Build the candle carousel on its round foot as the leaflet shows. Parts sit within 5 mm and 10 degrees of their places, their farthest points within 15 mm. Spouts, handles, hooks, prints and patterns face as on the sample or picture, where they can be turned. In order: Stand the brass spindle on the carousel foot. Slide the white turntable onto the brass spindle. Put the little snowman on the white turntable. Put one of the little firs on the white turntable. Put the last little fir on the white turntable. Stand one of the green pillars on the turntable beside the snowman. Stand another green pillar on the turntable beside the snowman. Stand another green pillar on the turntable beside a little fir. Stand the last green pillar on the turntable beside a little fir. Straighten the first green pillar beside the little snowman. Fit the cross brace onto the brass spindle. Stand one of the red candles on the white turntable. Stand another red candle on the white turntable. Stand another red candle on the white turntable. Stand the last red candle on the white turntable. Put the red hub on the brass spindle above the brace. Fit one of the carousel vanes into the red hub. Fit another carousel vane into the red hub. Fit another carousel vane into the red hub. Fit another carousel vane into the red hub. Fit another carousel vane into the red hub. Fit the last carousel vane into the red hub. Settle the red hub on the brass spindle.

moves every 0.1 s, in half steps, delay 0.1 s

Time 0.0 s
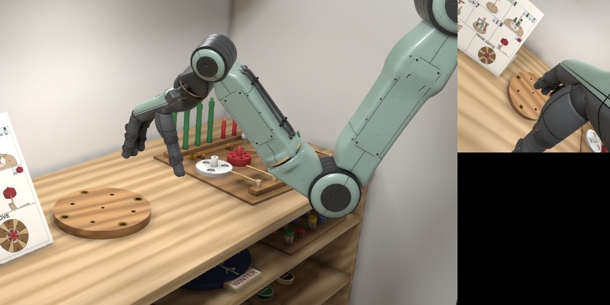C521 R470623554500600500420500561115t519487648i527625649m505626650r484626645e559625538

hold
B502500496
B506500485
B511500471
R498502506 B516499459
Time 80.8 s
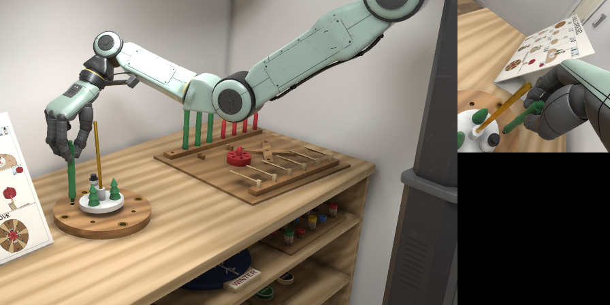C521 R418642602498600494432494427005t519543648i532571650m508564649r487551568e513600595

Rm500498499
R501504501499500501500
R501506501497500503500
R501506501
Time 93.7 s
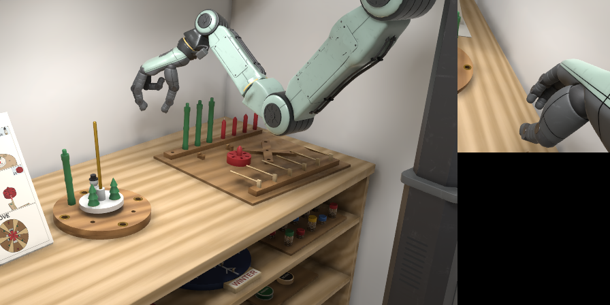C521 R463631674493600498401493510038t519528649i530585650m508585650r487549580e545612615

R563500606503536497500
R561502602504540498500
R549504580504542498500
R534504552503542497500
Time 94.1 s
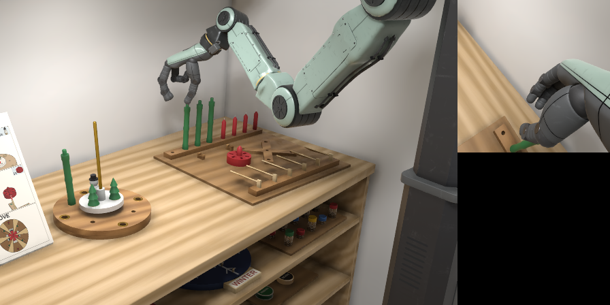C521 R477631697494600501408494538038t519528649i530585650m508585650r487549580e550610621

R517508529504532498500
R505512513504520498500
R500510503501510499500
hold
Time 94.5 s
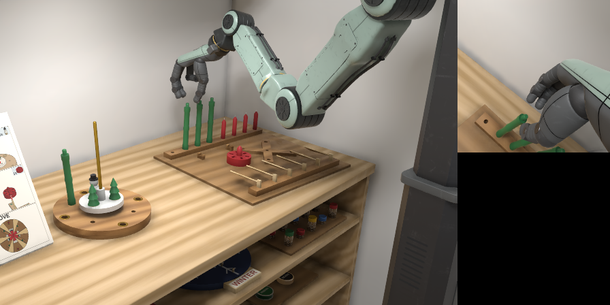C521 R480633703495600503418494556038t519528649i530585650m508585650r487549580e550611619

hold
hold
R499512499t500503500i500497500m500496500
R500526500t500505500i500495500m500495500
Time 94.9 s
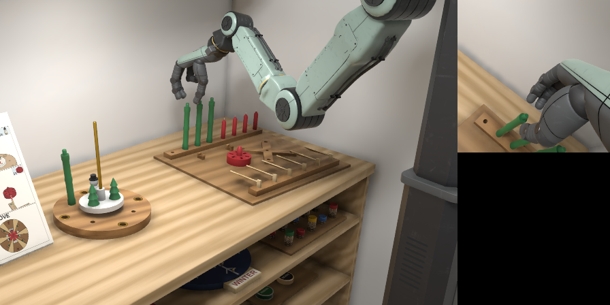C521 R480633703495600504418494557037t519528649i530585650m508584650r487549580e550611619

R500538500m500495500
R500542500t500504500i500495500m500495500
R500540500t500504500i500495500m500495500
R500532500t500504500i500495500m500494500
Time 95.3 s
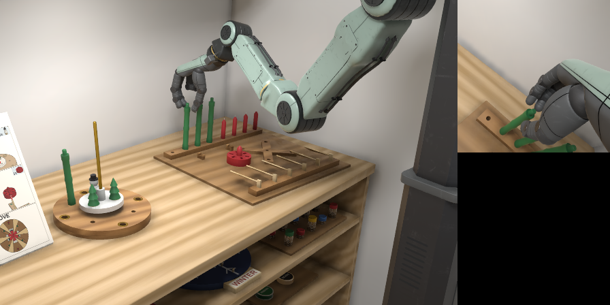C521 R480642703495600503418494557025t520533649i530579650m508578650r487549580e551613617

R500522500t500504500i500495500m500494500
R500514500t500504500i500495500m500494500
Rt500504500i500495500m500494500
Rt500504500i500495500m500494500
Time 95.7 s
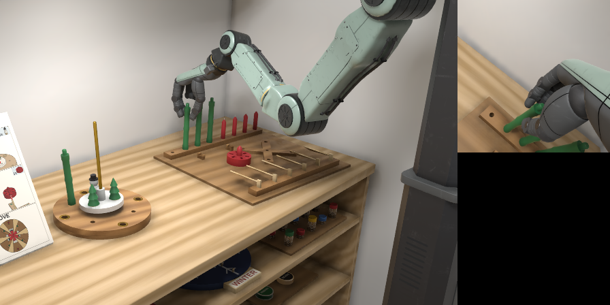C521 R480646703495600503418494557013t520538649i530572650m508570650r487549580e552614616

Rt500499500i500494500m500494500
Rt500505498i500498499m500498498
Rt501515495i499495497m500496496r500500497
Rt502524492i498493496m499493495r500500496
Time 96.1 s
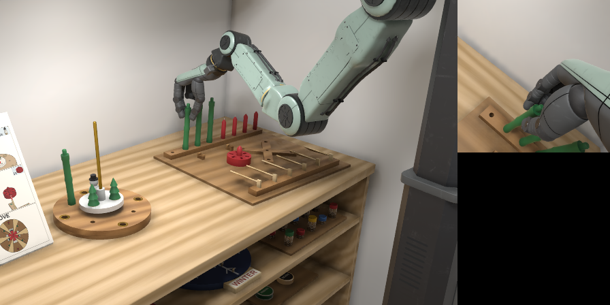C521 R480646703495600504418494557010t520539649i531569650m508566650r487549580e552614616

Rt502523492i498490496m499491495
Rt502520493i498489496m499491496r500500497
R500492500i498488496r500500497
R500486500r500500497
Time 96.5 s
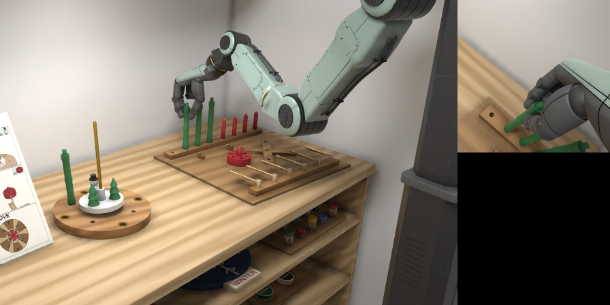C521 R480646703495600504418494557006t520542648i531570650m507566649r487549575e552614616

R500478500r500501497
R500476500m500493497r500501497
R501484499
Rr500501497
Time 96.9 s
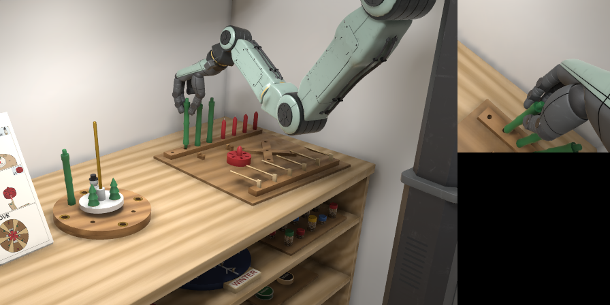C521 R480642703495600504418494557006t520542648i531570650m507565649r487550571e551613617

R500500500
hold
R499498499i497487495r500501499
R494494489500498500500
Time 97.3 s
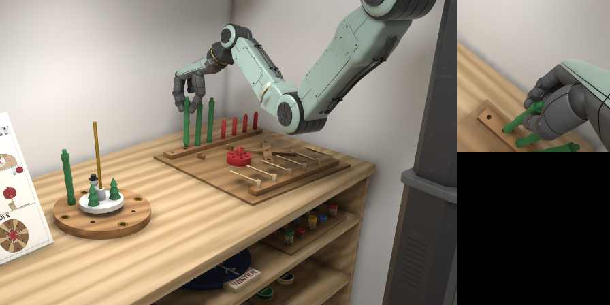C521 R480641703495600504418494557006t520542648i531570650m507565649r487551568e551613617

R489488474500496500500
R476490449500492500500
R464496424500490500500
R455500404499490501500
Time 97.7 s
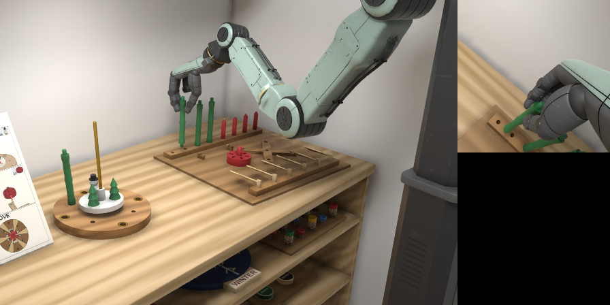C521 R475640692495600504415494552006t520542648i531570650m507565649r487552568e550616612

R448500393499490501500
R447502392499490501500
R450502392497490500500
R450500392497490500500
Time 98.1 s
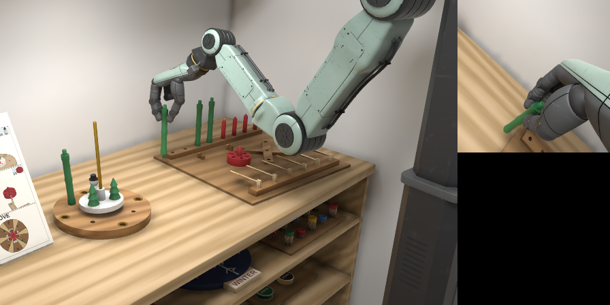C521 R464640668494600503411493546006t520542648i531570650m507565649r487552568e549621600

R448500393499492501500
R448502393499492501500
R448502393497490500500
R450500392497490500500
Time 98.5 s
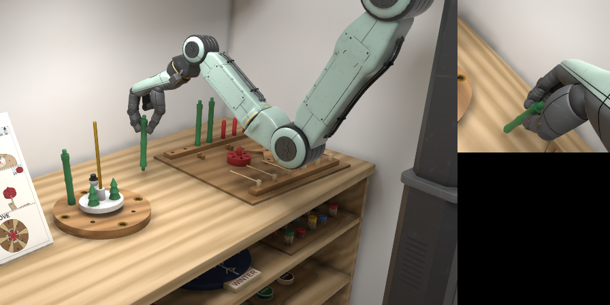C521 R452640644493600502409493540006t520542648i531570650m507565649r487552568e547624590

R450500395499490501500
R454502402499490501500
R459502414499490501500
R472506442499492501500
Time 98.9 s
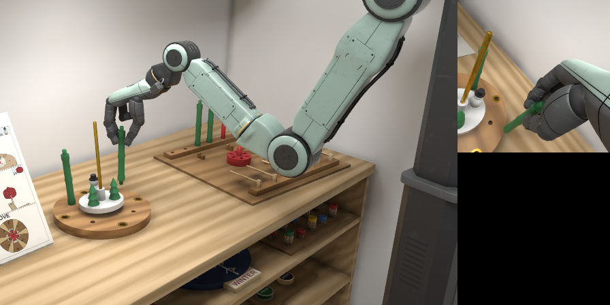C521 R442640622493600501406493533006t520542648i531570650m507565649r487552568e544625582

R483510468499494501500
R492508488499496501500
hold
hold
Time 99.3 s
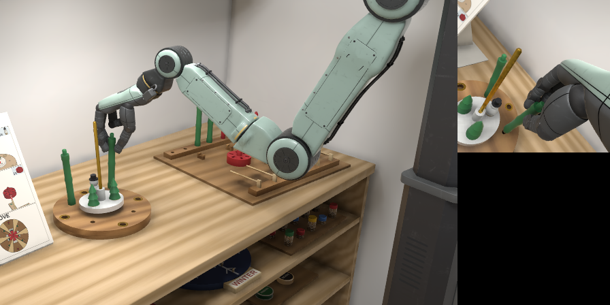C521 R440642617492600500405492530006t520542648i531570650m507565649r487552568e544625580

Rt501519493m500494497
hold
R500504500
R500506500
R500506500
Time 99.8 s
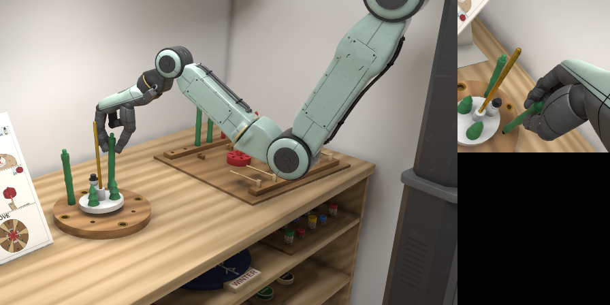C521 R440642617492600500405492530006t520542648i531570650m508565649r487552568e544625580

R500504500
R500504500
R500506500
R501508499
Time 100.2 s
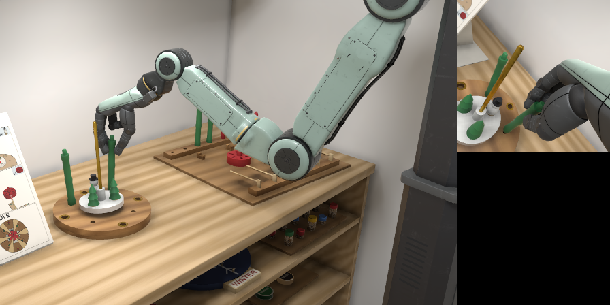C521 R440643617492600500405492530006t520542648i531570650m508565649r487552568e545626580

R503508500
R501508501500500497500
R500508500
hold
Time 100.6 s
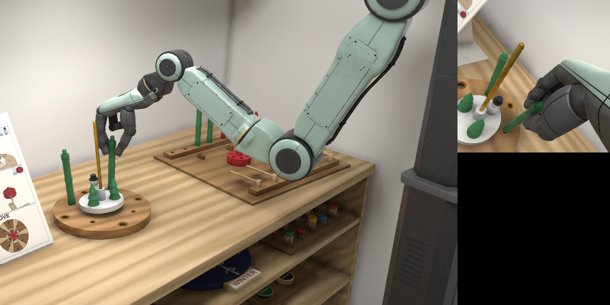C521 R440644618492600500405493530006t520542648i531570650m508565649r487552568e545626580

hold
R500500500
R500492500
R500490500i497486495m500495498
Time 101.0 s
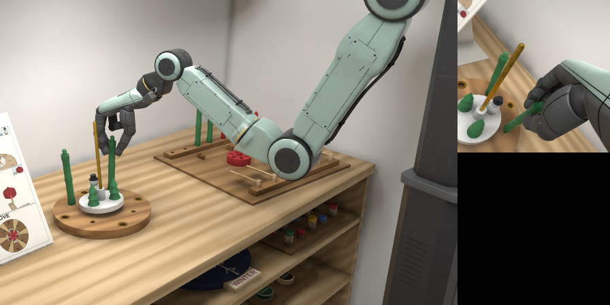C521 R440643617493600500405493530006t520542648i531570650m508565649r487552568e544625580

R500494500
hold
hold
R500502500
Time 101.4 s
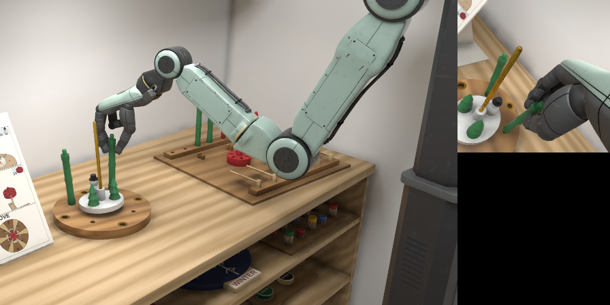C521 R440642617493600500405493530006t520542648i530570650m508566649r487552568e544625581

R500502500501500501500
R501502499
R501502499
R500504500
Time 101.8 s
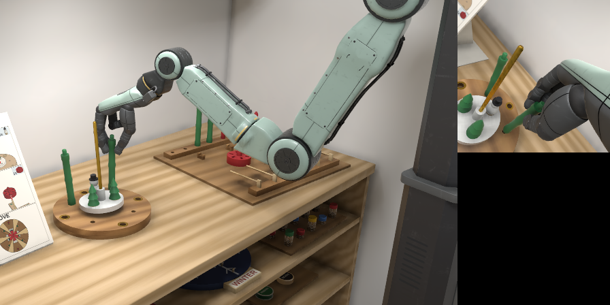C521 R440643617492600501405492530006t520542648i530570650m508566649r487552568e545626580

R500506500
R500508500
R500508500
hold
